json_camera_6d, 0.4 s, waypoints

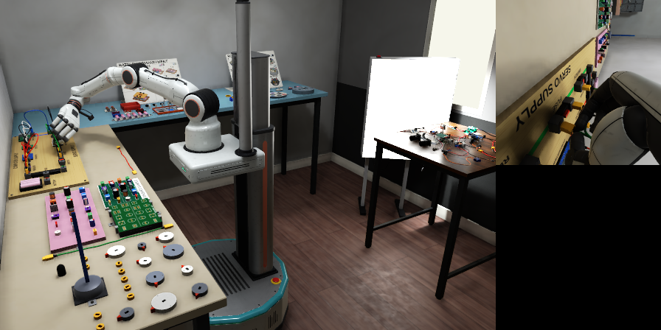R -892 -101 1841, -62 76 -20, 60 30 -74, 0, tips 25 53 155, 26 80 158, 9 61 105, -14 57 94, -30 56 85. Base. Camera 1516, -2 -92 -39
{"arm": {"position": [-0.892, -0.101, 1.841], "rotation": [0.503, 0.574, 0.646, 0.604, 0.302, -0.738], "gripper": 0.000, "thumb": [0.025, 0.053, 0.155], "index": [0.026, 0.080, 0.158], "middle": [0.009, 0.061, 0.105], "ring": [-0.014, 0.057, 0.094], "little": [-0.030, 0.056, 0.085]}, "base": [0.000, 0.000, 0.000]}

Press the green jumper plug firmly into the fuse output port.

{"arm": {"position": [-0.889, -0.098, 1.842], "rotation": [0.507, 0.572, 0.645, 0.605, 0.296, -0.739], "gripper": 0.000, "thumb": [0.025, 0.063, 0.150], "index": [0.028, 0.069, 0.151], "middle": [0.009, 0.061, 0.099], "ring": [-0.014, 0.057, 0.089], "little": [-0.029, 0.056, 0.080]}, "base": [0.000, 0.001, 0.000]}
